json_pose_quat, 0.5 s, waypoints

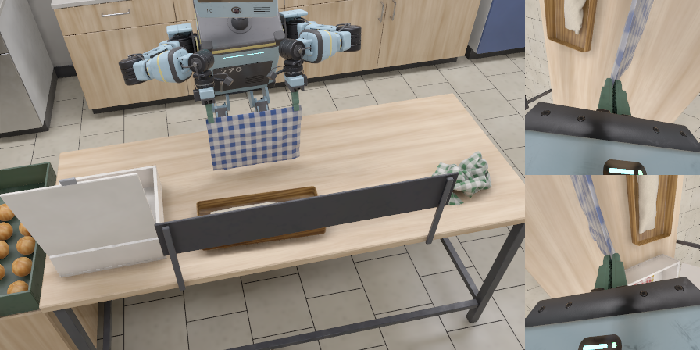R 572 -189 272, 34 1 -94, 94 -1 34, 2. L 573 122 269, 34 0 -94, -94 1 -34, 3. Base. Camera 1965 -249 1386, -69 12 -71, 20 98 -3
{"right": {"position": [0.572, -0.189, 0.272], "rotation": [0.118, 0.700, 0.693, 0.127], "gripper": 0.002}, "left": {"position": [0.573, 0.122, 0.269], "rotation": [0.121, -0.692, 0.702, -0.120], "gripper": 0.003}, "base": [0.000, 0.000, 0.000]}

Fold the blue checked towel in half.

{"right": {"position": [0.624, -0.190, 0.277], "rotation": [0.133, 0.697, 0.691, 0.141], "gripper": 0.001}, "left": {"position": [0.626, 0.123, 0.274], "rotation": [0.134, -0.689, 0.699, -0.134], "gripper": 0.005}}
